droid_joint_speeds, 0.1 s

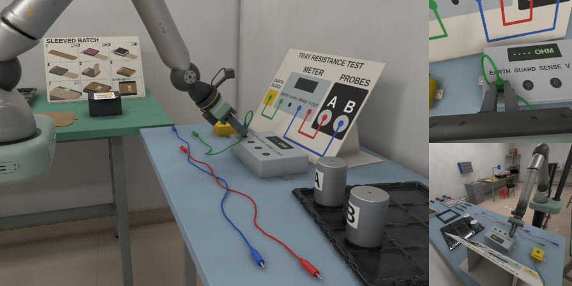R joints 3 37 -2 118 -13 -21 10, 641 -35 869, 71 1 -71, 0 -100 -1, 11. Torso joints 507. Camera 253 -1042 1192, 28 91 -32, 96 -29 0

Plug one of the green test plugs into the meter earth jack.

[0.00, 0.00, 0.00, 0.00, 0.00, 0.00, 0.00, 1.00, 0.000]
